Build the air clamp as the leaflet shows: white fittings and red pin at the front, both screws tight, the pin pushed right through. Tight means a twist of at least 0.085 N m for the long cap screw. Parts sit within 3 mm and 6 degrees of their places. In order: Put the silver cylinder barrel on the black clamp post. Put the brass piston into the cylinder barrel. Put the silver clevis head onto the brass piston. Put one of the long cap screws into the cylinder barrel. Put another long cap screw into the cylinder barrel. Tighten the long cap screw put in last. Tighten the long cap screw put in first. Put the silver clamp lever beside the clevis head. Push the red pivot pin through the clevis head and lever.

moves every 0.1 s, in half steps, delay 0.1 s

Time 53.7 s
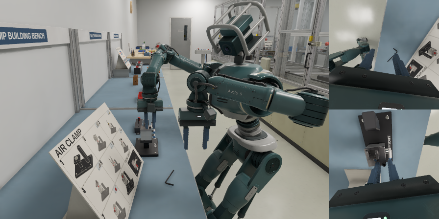C517 R484601499500600500598500519021e500524569 L526589424500600500400500495050e596547401

R487432537500476500500
R476450571500454500500
R467480599500442500500
R465506609501440498500
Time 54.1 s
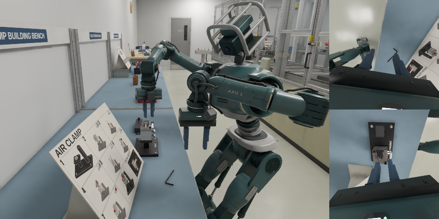C517 R481589506500600500594500535021e500519578 L526590424500600500400500495050e596547401

R463524612501440498500
R464534611500440500500
R465536609500438500500
R463536608502438501500e508530588
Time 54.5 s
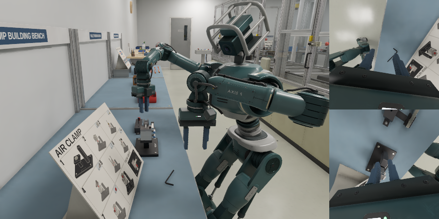C517 R474593530500600500570500572021e498524600 L526589424500600500400500495050e596547401

R463538608502440501500e513530584
R463538608500440500500e517534582
R465538609500440500500
R468540601502442501500
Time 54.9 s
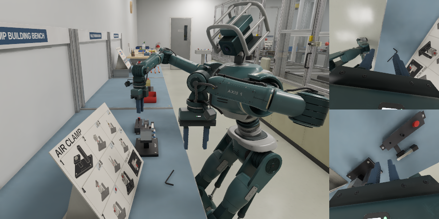C517 R467601553500600500532500595021e501531619 L526589424500600500400500495050e596547401

R475546577502452501500
R484548549502464501500
R492534523500482500500
R497512508500494500500
